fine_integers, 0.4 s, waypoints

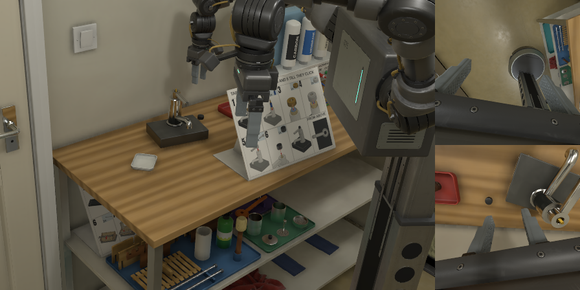R 449 -602 1019, 0 0 -100, 61 79 0, 44. L 480 411 1372, 0 0 -100, 0 -100 0, 110. Base. Camera 693 1382 1890, -14 -86 -50, -99 12 8
44863,-60206,101874,10070,29737,59,4391,47998,41064,137186,31407,3,16,11000,0,0,0

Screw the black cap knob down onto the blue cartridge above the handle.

42452,-65836,94796,2539,31342,30,4391,48121,41104,137145,31407,5,4,11000,11,0,1
